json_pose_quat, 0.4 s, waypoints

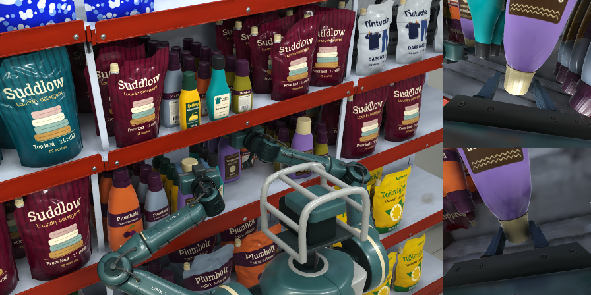R 631 -175 1251, 100 0 1, 0 100 0, 47. L 479 72 1251, 96 -27 0, 27 96 0, 65. Base. Camera -830 854 2121, 73 -50 -47, -56 -83 0
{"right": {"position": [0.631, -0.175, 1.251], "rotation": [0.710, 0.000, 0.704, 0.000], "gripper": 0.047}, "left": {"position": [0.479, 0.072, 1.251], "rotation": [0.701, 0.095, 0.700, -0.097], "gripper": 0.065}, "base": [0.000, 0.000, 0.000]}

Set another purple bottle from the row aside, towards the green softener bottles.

{"right": {"position": [0.628, -0.176, 1.258], "rotation": [0.710, 0.001, 0.704, 0.000], "gripper": 0.037}, "left": {"position": [0.471, 0.072, 1.251]}}
